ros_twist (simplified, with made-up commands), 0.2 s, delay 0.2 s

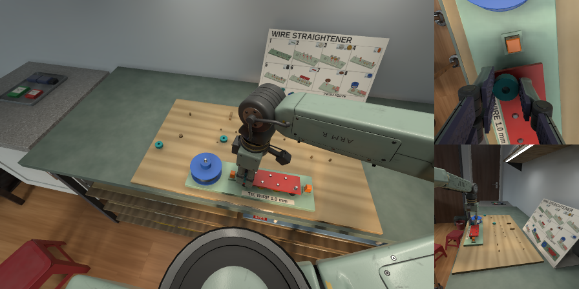R 519 -7 838, 0 0 -100, 98 -19 0, 26. Base. Camera 231 16 1316, 62 13 -77, 21 -98 0

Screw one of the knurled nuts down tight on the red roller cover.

twist: {linear: {x: 0.000, y: 0.000, z: 0.000}, angular: {x: 0.00, y: 0.00, z: 2.19}}
gripper: {position: 0.041}
cmd_vel: {linear: {x: 0.000, y: 0.000}, angular: {z: 0.00}}
